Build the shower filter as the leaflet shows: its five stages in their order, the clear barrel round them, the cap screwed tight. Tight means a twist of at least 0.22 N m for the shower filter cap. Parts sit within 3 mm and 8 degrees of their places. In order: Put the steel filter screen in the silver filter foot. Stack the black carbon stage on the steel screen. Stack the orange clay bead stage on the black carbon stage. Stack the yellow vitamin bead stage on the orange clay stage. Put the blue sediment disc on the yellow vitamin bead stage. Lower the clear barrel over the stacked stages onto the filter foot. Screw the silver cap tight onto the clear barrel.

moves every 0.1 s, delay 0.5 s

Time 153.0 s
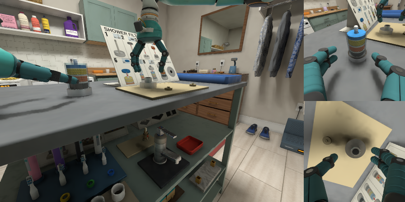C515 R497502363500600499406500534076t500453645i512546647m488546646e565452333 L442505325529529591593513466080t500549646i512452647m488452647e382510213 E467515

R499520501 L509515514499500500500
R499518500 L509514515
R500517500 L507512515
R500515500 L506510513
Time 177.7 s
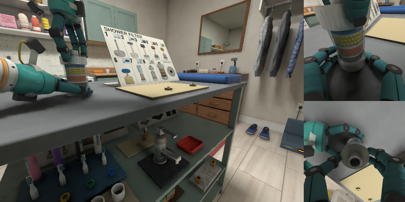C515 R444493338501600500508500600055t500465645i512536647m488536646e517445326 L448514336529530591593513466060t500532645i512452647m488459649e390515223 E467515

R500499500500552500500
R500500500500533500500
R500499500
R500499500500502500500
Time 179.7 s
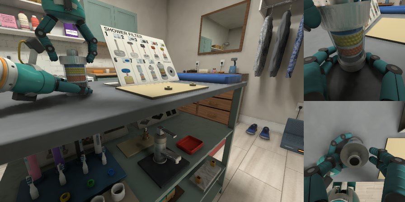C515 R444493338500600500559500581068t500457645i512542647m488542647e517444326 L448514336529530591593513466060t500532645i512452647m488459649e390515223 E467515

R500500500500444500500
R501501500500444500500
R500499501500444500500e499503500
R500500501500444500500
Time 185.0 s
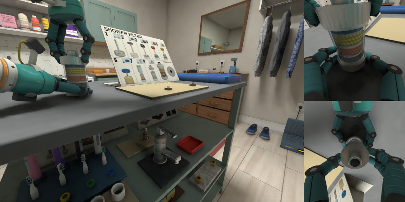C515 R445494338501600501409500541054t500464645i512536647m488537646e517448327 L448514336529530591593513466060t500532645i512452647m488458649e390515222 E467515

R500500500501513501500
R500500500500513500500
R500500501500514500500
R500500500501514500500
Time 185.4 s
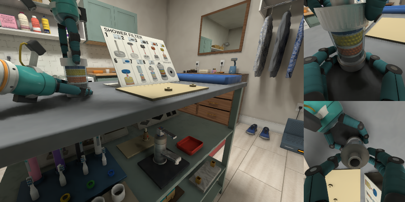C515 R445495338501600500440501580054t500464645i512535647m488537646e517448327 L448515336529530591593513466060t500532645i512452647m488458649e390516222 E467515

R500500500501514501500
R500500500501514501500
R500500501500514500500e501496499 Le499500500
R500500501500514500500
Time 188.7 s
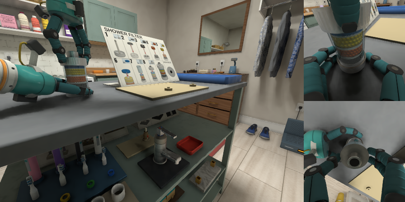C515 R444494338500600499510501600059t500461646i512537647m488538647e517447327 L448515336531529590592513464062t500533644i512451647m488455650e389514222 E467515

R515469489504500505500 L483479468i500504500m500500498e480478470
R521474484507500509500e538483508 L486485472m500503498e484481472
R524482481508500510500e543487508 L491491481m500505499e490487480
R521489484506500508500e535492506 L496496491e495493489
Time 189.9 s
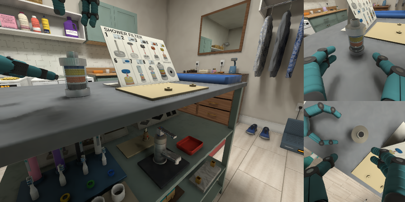C515 R456471329484598512510489599076t500453646i512545647m488545647e537434328 L437502315531530590593513465085t500551646i512449647m488450647e376503202 E467515

hold
hold
hold
hold
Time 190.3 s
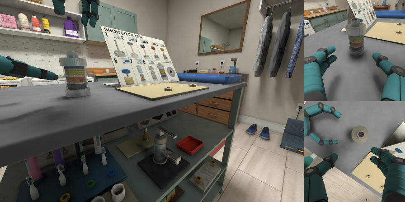C515 R456471329484598512510489599076t500453646i512545647m488545647e537435328 L437502315531530591593513465084t500551646i512449647m488450647e376503202 E467515

hold
hold
hold
hold
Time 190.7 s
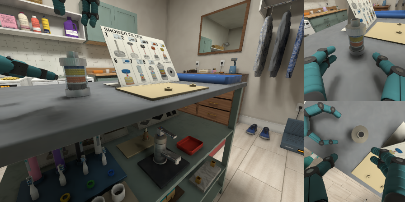C515 R456471329484598512510489599076t500453646i512545647m488545647e537435328 L437502315531530591593513465084t500551646i512449647m488450647e376503202 E467515

hold
hold
hold
hold
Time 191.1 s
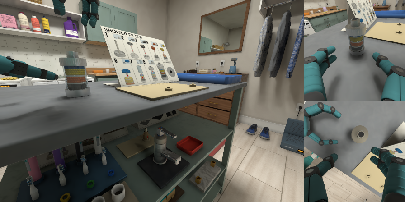C515 R456471329484598512510489599076t500453646i512545647m488545647e537435328 L437502315531530591593513465084t500551646i512449647m488450647e376503202 E467515

done
